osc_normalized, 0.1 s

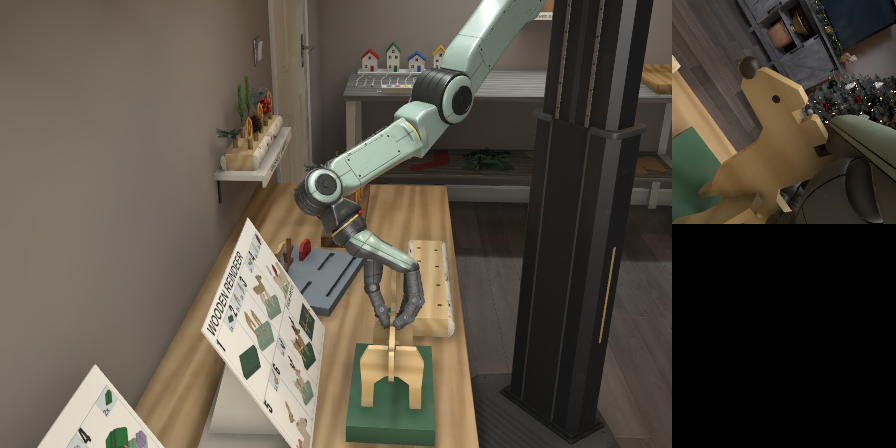R 634 232 162, 19 34 -92, -83 56 4, 4, tips 19 44 149, 27 68 150, 5 68 150, -16 64 145. Base. Camera 1293 1110 834, -48 -78 -41, -85 53 -2

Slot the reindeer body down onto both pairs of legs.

[0.000, 0.000, 0.000, 0.000, 0.000, 0.000, 0.91, 0.000, -0.016, 0.003, 0.000, 0.010, 0.003, 0.000, 0.006, 0.000, 0.000, 0.006, 0.000, 0.000, 0.000, 0.000]
